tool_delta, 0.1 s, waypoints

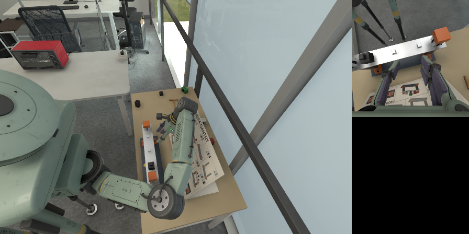R -53 707 482, -49 87 0, 5 3 100, 52. Base. Camera 939, 3 76 65, 100 -4 0

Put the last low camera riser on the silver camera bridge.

R499619525482495530499 B500500500
